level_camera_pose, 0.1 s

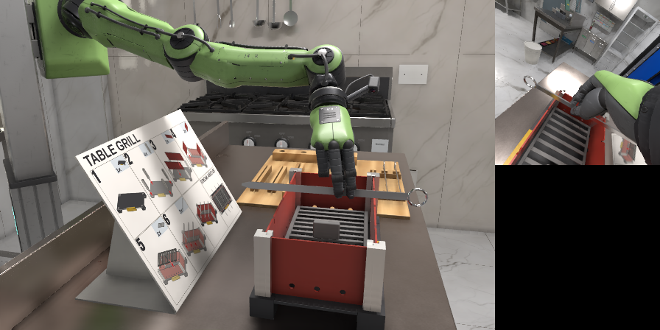R 152 250 660, 10 99 -13, -20 -11 -97, 0, tips 16 41 125, 24 54 126, 6 53 124, -10 41 57. Base. Camera 1318, -1 30 95, 100 2 0
R538563415510599487480489403000t500500500i500500500m500500500r500500500 B500500500

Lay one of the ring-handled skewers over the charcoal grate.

R538567415510599487480489403000t501512496i499495498m500496498r500501501
